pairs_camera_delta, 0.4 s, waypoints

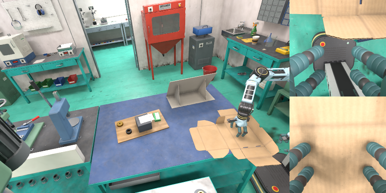R 670 247 1087, 13 80 58, -1 -59 81, 70, tips 18 -42 131, 19 44 131, -19 43 131, -19 -42 131. L 831 287 878, 10 64 77, -5 -77 64, 34, tips 18 25 131, 19 -25 131, -19 -25 131, -19 25 131. Base. Camera 936, -13 -80 -58

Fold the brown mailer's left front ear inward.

R: position x=+2 y=+8 z=+6 rotation rx=+0.0 ry=+0.2 rz=-0.3 grip=-1 thumb thumb_x=+0 thumb_y=-2 thumb_z=+1 index index_x=+0 index_y=-3 index_z=+1 middle middle_x=+0 middle_y=+0 middle_z=+0 ring ring_x=+0 ring_y=-1 ring_z=+0 | L: position x=+16 y=+51 z=+18 rotation rx=+0.9 ry=+0.2 rz=-0.7 grip=+1 thumb thumb_x=+0 thumb_y=+0 thumb_z=+0 index index_x=+0 index_y=+0 index_z=+0 middle middle_x=+0 middle_y=+0 middle_z=+0 ring ring_x=+0 ring_y=+0 ring_z=+0 | base forward=+0 left=+0 turn_left=+0.0
